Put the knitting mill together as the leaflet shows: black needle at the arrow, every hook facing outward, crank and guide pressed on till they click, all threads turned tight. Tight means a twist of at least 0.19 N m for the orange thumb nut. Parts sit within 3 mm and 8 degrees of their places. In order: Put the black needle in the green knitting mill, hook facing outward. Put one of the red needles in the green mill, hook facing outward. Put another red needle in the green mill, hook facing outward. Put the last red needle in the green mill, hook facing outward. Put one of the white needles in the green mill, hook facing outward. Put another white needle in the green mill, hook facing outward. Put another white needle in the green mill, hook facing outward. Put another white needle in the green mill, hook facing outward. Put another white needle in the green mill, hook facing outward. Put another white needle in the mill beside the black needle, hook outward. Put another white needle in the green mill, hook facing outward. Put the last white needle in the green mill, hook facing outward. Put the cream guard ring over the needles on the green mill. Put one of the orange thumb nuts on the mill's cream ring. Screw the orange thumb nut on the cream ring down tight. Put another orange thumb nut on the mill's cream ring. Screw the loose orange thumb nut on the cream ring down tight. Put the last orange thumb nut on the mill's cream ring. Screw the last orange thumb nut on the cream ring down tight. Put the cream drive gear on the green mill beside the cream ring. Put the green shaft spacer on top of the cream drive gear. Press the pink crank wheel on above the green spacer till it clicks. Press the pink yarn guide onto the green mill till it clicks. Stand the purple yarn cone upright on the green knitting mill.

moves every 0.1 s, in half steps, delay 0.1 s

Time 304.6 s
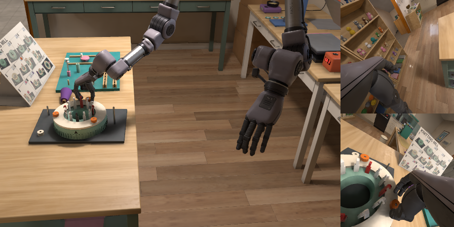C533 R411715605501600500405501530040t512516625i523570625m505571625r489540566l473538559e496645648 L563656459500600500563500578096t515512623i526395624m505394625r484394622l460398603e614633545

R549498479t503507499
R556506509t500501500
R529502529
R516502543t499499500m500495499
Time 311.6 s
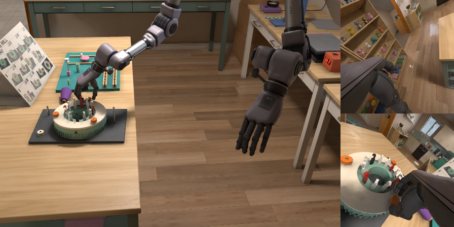C533 R415715606500600500408500461033t515523624i523571625m505571625r489540566l473538559e500648664 L563656459500600500563500578096t515512623i526395624m505394625r484394622l460398603e614633545

hold
Rt500504500i500495500m500496500
Rt500499500i500495500m500496500
Ri500495500m500496500
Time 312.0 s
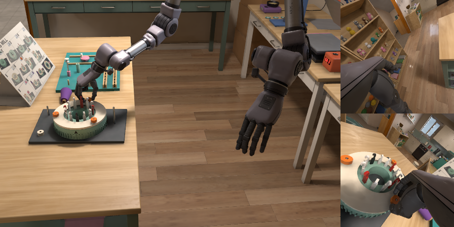C533 R415715606500600500408500461025t515526625i522566625m505566625r489540566l473538559e500648664 L563656459500600500563500578096t515512623i526395624m505394625r484394622l460398603e614633545

Ri500495500m500496500
Ri500495500m500496500
Ri499495500m500496500
Rt500502500i500499500m500499500
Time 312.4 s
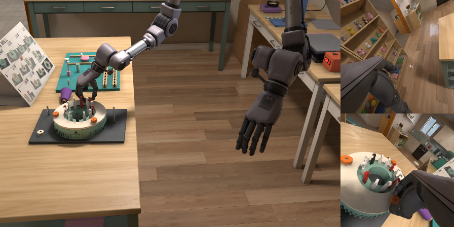C533 R415715606500600500408499461021t515525625i522560626m505562625r489540566l473538559e500648664 L563655459500600500563500578096t515512623i526395624m505394625r484394622l460398603e614633545

Rt501513497i500494498m500496498r500500499l500500499
Rt502524493i499489495m500491495r500500497l500500497
R501500502500502500500t503530489i499484493m500486493
R500500500500514500500t503529489r500500497l500500498
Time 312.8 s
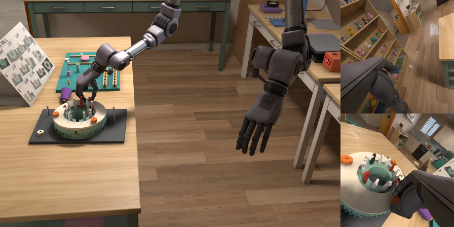C533 R415715606500600500408500461017t515528624i522559625m505561625r489540564l473538557e500648664 L563655459500600500563500578096t515512623i526395624m505394625r484394622l460398603e614633545

R500500500500528500500t503530489i499484494m500485494r500500497l500500498
R498500501500536500500t504531488i499483493m500484493l500500498
R498500501502540499500t505532487m500483492r500500497l500500498
R500500503502540499500t506533487l500501498
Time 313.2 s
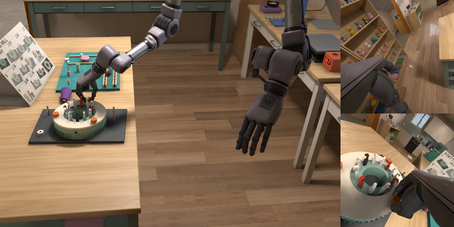C533 R415715606500600499402500480016t513528624i521558625m505561625r489540561l473538555e501648661 L563655459500600500563500578096t515512623i526395624m505394625r484394622l460398603e614633545

R500500503500538500500t507533487r500501497l500501498
R500500503500538500500l500501498
R500500503500536500500
R500500503501528502500t509533486r500501498l500501498
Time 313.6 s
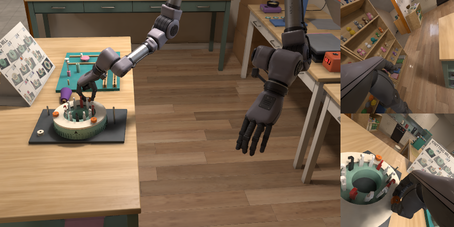C533 R415715606500600499400500507016t512528624i521558625m505561625r488541557l473539552e501647655 L563655459500600500563500578096t515512623i526395624m505394625r484394622l460398603e614633545

R500500503503520500500
R500500503502514499500
R500500503500512500500
R500500503500514500500
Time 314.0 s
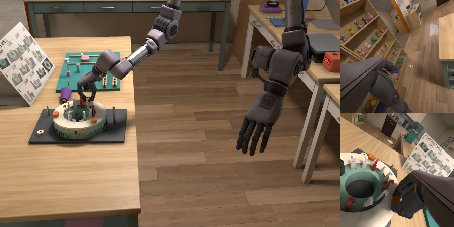C533 R414715606500600500402500521016t512528624i521558625m505561625r488542556l472540551e500647651 L563655459500600500563500578096t515512623i526395624m505394625r484394622l460398603e614633545

R500500503500514500500t511533486r500501500
R500500503500514500500
R500500503500512500500
R501500502502512499500
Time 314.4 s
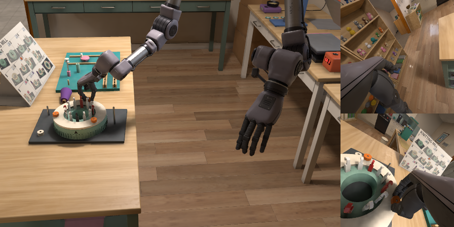C533 R414715606499600500405499530016t512528624i521558625m505561625r488543556l472540551e500646649 L563655459500600500563500578096t515512623i526395624m505394625r484394622l460398603e614633545

R501500502502514499500
R500500503500514500500
R500500503500514500500
R501500502500514500500t512533486m500483491
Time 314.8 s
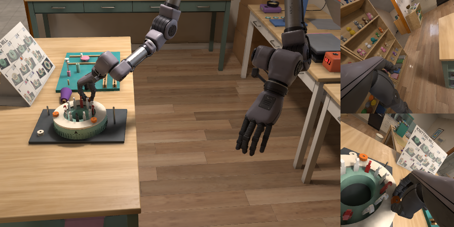C533 R414715606499600500407499538016t512528624i521558625m505561625r488543556l472540551e499645647 L563655459500600500563500578096t515512623i526395624m505394625r484394622l460398603e614633545

R500500500500500500500
hold
hold
hold
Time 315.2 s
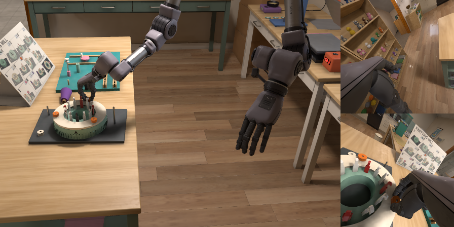C533 R414715606499600500408499538016t514528624i521558625m505560625r488543556l472540551e499645647 L563656459500600500563500578096t515512623i526395624m505394625r484394622l460398603e614633545

hold
Rt510530488i499485494m500485492
Rt505514496i499493498m500493497
Rt499500500i500501500m500500501
Rt500499500m500501500
Ri500501500
Rt501500500i500501500m500500499
Rt501499500i500502500m500501500
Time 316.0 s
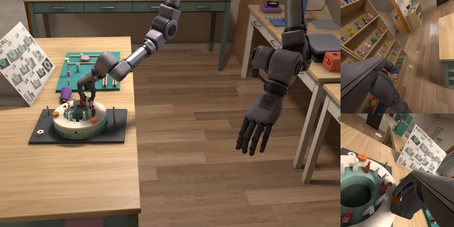C533 R414715606499600500408499539021t513525624i522560625m505563625r488543556l472540551e499645647 L563655459500600500563500578096t515512623i526395624m505394625r484394622l460398603e614633545

Rt501496500i501507500m500505500r500499502l500499501
Rt502493500i501513500m500510500r500499505l500499504
Rt501496500i501510500m500507500r500499505l500499504
Rt501500500i500505500r500499505l500499505
Rt500502500r500499505l500499505
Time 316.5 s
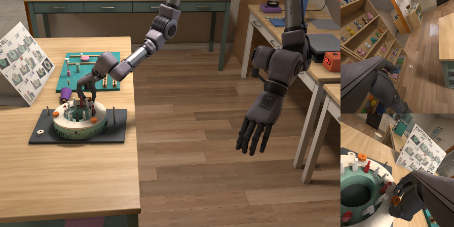C533 R414715606499600500408499539037t515520624i523571625m505571625r488542560l473539554e499645647 L563656459500600500563500578096t515512623i526395624m505394625r484394622l460398603e614633545

Ri500499500r500499504
R500488500t500501500r500499503
R500470500l500500501
R498450501
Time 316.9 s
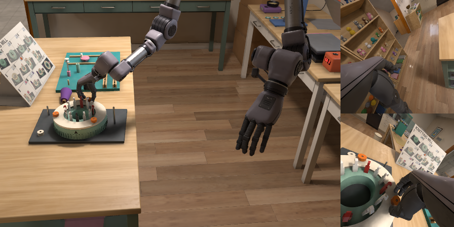C533 R414714606499600500408499539035t515522624i523572625m505571625r489541565l473538559e499645647 L563656459500600500563500578096t515512623i526395624m505394625r484394622l460398603e614633545

R498434501
R500434500
R500442500
R501466502
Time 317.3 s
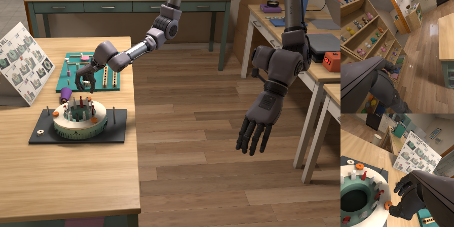C533 R414702606499600500408499539035t515522624i523571625m505571625r489540566l473538559e500646649 L563656459500600500563500578096t515512623i526395624m505394625r484394622l460398603e614633545

R500486500
hold
hold
B502499500
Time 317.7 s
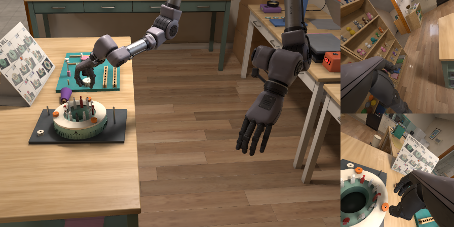C533 R414697606499600500408499539035t515522624i523571625m505571625r489540566l473538559e500646650 L563655459500600500563500578096t515512623i526395624m505394625r484394622l460398603e614633545

B510493500
B523485500
R494496499 B536476501
B543471501
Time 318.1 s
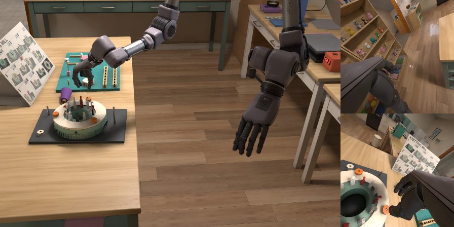C533 R410698605499600500408499539035t515522624i523571625m505571625r489540566l473538559e495646648 L558656458500600500563500578096t515512623i526395624m505394625r484394622l460398603e609633544

B544470501
B540473500
B530480500
B517489500
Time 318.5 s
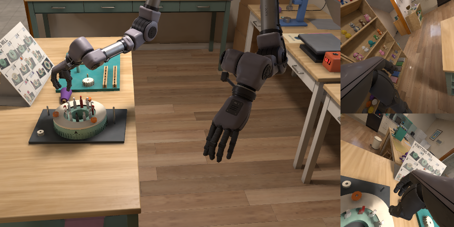C533 R389697598499600500408499539035t515522624i523571625m505571625r489540566l473538559e475646642 L538655451500600500563500578096t515512623i526395624m505394625r484394622l460398603e589633537

hold
hold
hold
hold
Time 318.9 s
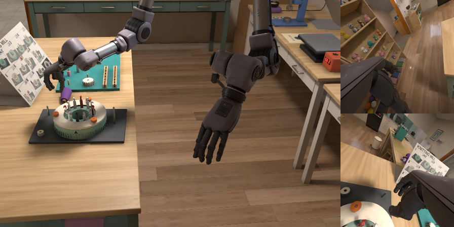C533 R385697596499600500408500539035t515522624i523571625m505571625r489540566l473538559e470646640 L533656449500600500563500578096t515512623i526395624m505394625r484394622l460398603e584633536

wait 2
Rt500499500i500502500m500499499
Rt500491501i501511502m500488492
Rt500479502i502523502m500478477
Rt500471499i503528499m500475460
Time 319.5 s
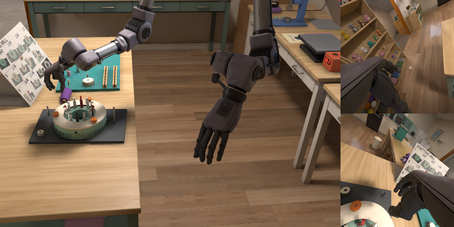C533 R385697596499600500408499539037t515520625i523575626m505568623r489540566l473538559e470646640 L533655449500600500563500578096t515512623i526395624m505394625r484394622l460398603e584633536

Rt500476497i502521497m500486461
Rt500486497
Rm500499490
Rm500500496
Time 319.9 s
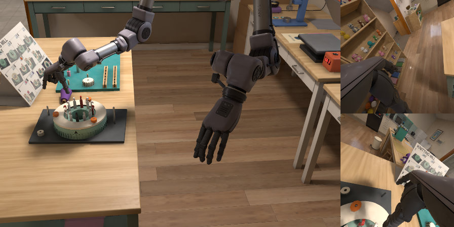C533 R385697596499600500408499539069t515490624i526604625m505544578r489540566l473538559e470646640 L533656449500600500563500578096t515512623i526395624m505394625r484394622l460398603e584633536

Ri500498501m500500498
R505504516t500503501i499494501
R509510543500498500500t500506501i499491501
R517520577500496500500t500509501i499490500
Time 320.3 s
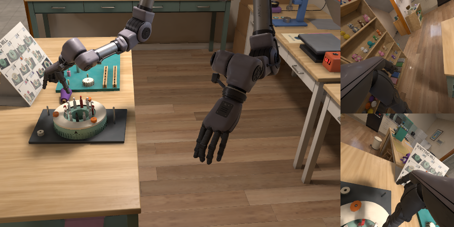C533 R385697597499600500408499539069t515489623i525601626m505544574r489540566l473538559e471646641 L533655449500600500563500578096t515512623i526395624m505394625r484394622l460398603e584633536

R522524601500494500500t500511501
R525526611500492500500
R525528615500492500500t500510501i499493501m500500499r500500499l500500499
R525528615500492500500t500499500i500499500m500499500r500500501l500500501
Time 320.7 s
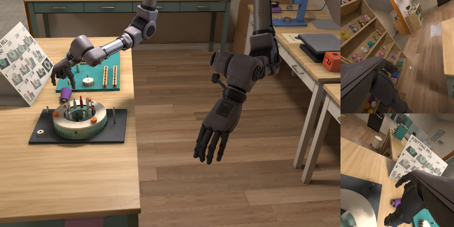C533 R389702616499600500406499535052t515501625i525591626m505544574r489540566l473538559e475649661 L533655449500600500563500578096t515512623i526395624m505394625r484394622l460398603e584633536

R526528613500492500500t500500499i500499499m500500501r500500501
R524528614500494500500t500502500i500498500m500500501r500500501l500500501
R525528615502494499500t501519499i499483499m500500497r500500497l500500498
R526526617500494497500t500500499i500501500m500500499r500500499l500500499
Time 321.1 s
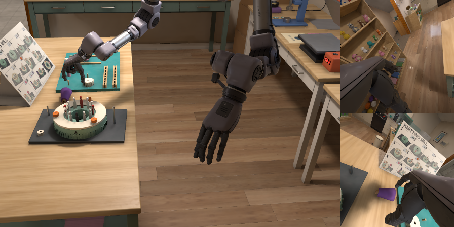C533 R394708640499600500405499530048t515503625i524588626m505543575r489540567l473538560e479645687 L533656449500600500563500578096t515512623i526395624m505394625r484394622l460398603e584633536

R527526614499494498500t500502500i500499500
R521526603500494500500t500491500i501509500m500500502l500500501
R520524587500494500500r500500501
R514522559
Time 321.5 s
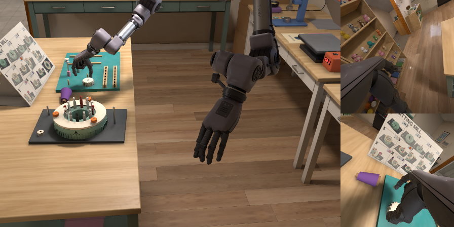C533 R400714664500600500403500525041t515508625i524584626m505543574r489540565l473538559e480634708 L533656450500600500563500578096t515512623i526395624m505394625r484394622l460398603e584633536

R506524532
R502520509i500501500
R501512502
hold
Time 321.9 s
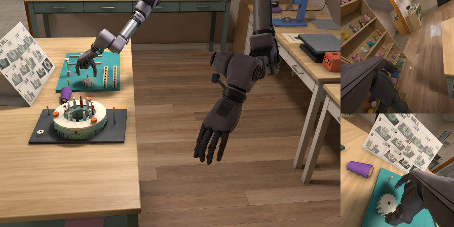C533 R401718672500600500403500524047t515504625i524588626m505543574r489540566l473538560e481631713 L533655449500600500563500578096t515512623i526395624m505394625r484394622l460398603e584633536

hold
hold
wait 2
R500520500
R500538500
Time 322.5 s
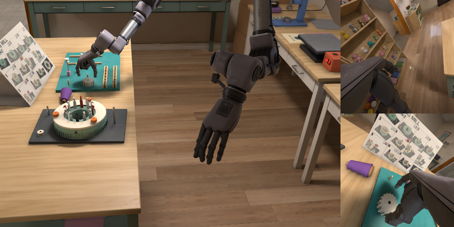C533 R401719672500600500403500524047t515504625i524588626m505543574r489540566l473538560e481631712 L533656449500600500563500578096t515512623i526395624m505394625r484394622l460398603e584633536

R502542499
R500532500
R501520502
hold
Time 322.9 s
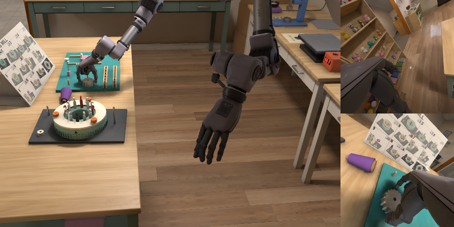C533 R401727672500600500403500524047t515504625i524588626m505543574r489540566l473538560e483636707 L533655449500600500563500578096t515512623i526395624m505394625r484394622l460398603e584633536

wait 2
Rt500502500i500497500
Rt500503500i500496500
Rt500503500i500496500
Rt500503500i500496500
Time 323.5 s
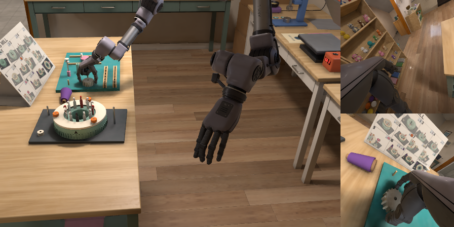C533 R402727672500600500403500524043t515506625i524585626m505543574r489540566l473538560e483636707 L533656449500600500563500578096t515512623i526395624m505394625r484394622l460398603e584633536

Rt500503500i500496500
Ri500496500
Rt500502500i500495500
Rt500502500i500495500
Rt500503500i500495500
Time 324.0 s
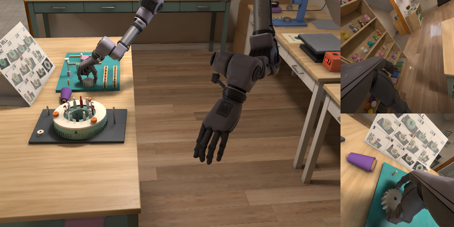C533 R402727672500600500403500524038t516509625i523580626m505543574r489540566l473538560e483636707 L533655449500600500563500578096t515512623i526395624m505394625r484394622l460398603e584633536

Rt500499500i500499500
Rt500506500i500493499m500500499r500500499l500500499
Rt500513499i499487498m500500497r500500497l500500497
Rt501518498i499483496
Rm500500497r500500497l500500498
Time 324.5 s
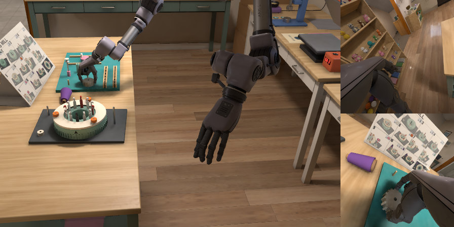C533 R402727672500600500403500524035t515510625i523576626m505543573r489540565l473538558e483636707 L533655449500600500563500578096t515512623i526395624m505394625r484394622l460398603e584633536

Rt503519498i499482496m500500497r500500497l500500498
Rm500500497l500500498
Rm500500497r500500497l500500498
Rm500500497l500501498
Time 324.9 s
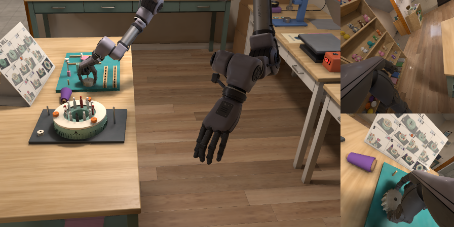C533 R402727672500600500403500524034t514511624i523576625m505543569r489540561l473538555e483636707 L533655449500600500563500578096t515512623i526395624m505394625r484394622l460398603e584633536

Rm500500497r500501497l500501498
hold
Rm500500497r500501498l500501498
hold
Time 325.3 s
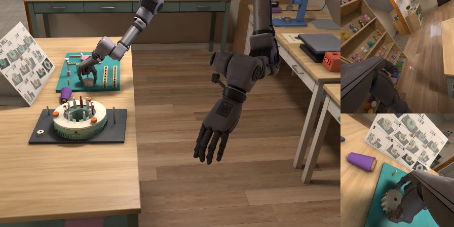C533 R402727672500600500403500524034t514511624i523576625m505544566r488541558l473539553e483636707 L533656449500600500563500578096t515512623i526395624m505394625r484394622l460398603e584633536

hold
R500480503m500501499r500501499l500501499
R500458497500496500500
R512448476500482500500
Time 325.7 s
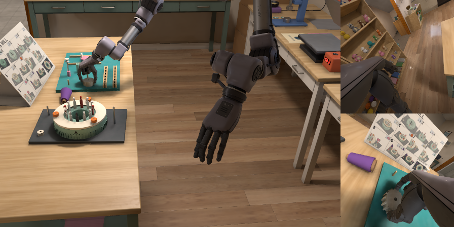C533 R402726672500600500403500524034t514511624i523576625m505544563r488542557l472540551e483635708 L533655449500600500563500578096t515512623i526395624m505394625r484394622l460398603e584633536

R526454448500462500500
R541464420502444499500
R546472407500432500500
R546478404500430500500
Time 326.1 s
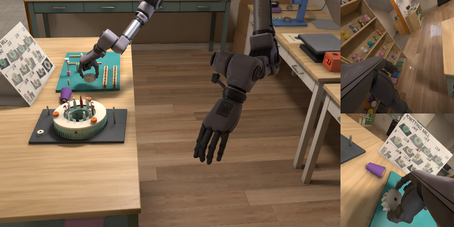C533 R407716663500600501400500499034t514511624i523576625m505544563r488542556l472540551e485632713 L533656450500600500563500578096t515512623i526395624m505394625r484394622l460398603e584633536

R545480410500432500500
R540482416497438500500
R538484423497444500500
R536482424499444498500
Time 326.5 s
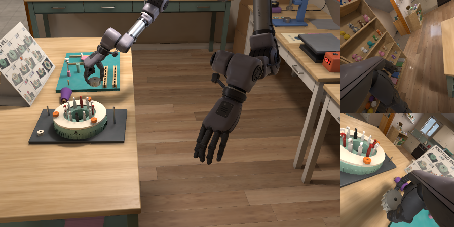C533 R416712644499600501411500454034t514511624i523576625m505544563r488542556l472540551e490634710 L533655449500600500563500578096t515512623i526395624m505394625r484394622l460398603e584633536

R537484426499444498500t504519498r500501500
R536484424499444498500
R539484422499442498500
R540480416499440498500
